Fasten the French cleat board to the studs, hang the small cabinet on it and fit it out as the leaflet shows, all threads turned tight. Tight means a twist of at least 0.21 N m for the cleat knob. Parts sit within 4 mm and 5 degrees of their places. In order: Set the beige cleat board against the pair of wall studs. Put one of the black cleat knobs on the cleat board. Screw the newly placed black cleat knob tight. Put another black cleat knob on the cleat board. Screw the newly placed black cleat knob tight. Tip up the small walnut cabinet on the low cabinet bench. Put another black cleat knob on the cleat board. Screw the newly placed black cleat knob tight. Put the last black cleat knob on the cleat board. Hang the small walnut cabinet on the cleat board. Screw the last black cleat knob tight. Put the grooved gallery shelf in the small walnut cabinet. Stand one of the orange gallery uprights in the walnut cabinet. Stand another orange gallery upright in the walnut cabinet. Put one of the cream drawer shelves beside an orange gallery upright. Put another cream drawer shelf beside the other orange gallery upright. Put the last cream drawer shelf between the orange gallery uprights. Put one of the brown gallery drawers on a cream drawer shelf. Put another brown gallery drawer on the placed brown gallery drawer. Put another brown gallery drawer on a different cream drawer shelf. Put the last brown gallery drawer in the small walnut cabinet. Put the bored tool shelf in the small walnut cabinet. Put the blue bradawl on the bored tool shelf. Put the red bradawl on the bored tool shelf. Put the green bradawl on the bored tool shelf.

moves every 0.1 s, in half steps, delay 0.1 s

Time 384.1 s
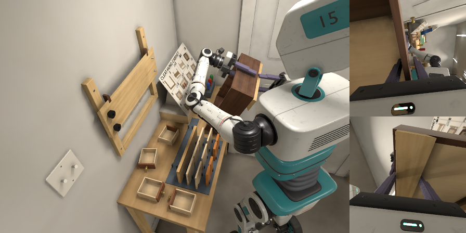C545 R581688491407466489464593513078e682719434 L576676485587537468535407487040e500666435

hold
L500500500500500500460
hold
hold
hold
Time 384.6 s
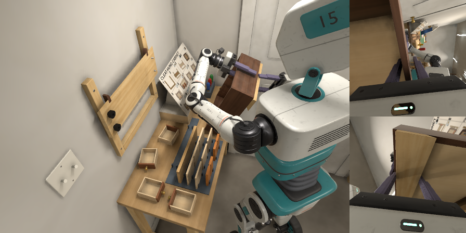C545 R581688491407466489464593513078e682719434 L576676485587537468535407487040e501666435

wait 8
R498502501500500500526
hold
hold
hold
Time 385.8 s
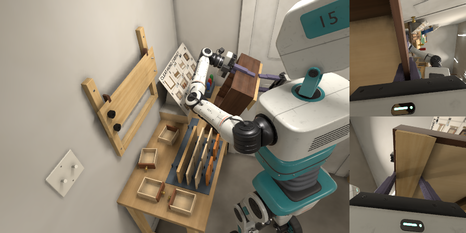C545 R581688491407466489464593513078e682719434 L576676485587538468536407487012e501666435

hold
hold
R503500497
R507502497
